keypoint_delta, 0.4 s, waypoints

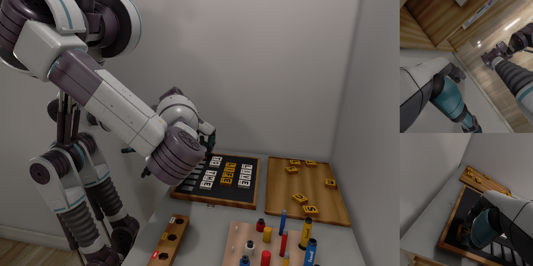R 21 508 1092, 3 100 7, 95 0 -30, 7, tips 21 38 153, 25 74 155, 9 56 79. L -291 606 1173, -73 63 27, -62 -78 12, 119, tips 21 14 152, 30 -130 154, 6 -130 154. Base. Camera 1374, 0 36 93, 100 -1 0

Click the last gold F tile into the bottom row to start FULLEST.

R500496500495500500504500497t501497500i498508500m500499509 L500500500t500500500m500500500 B500500500
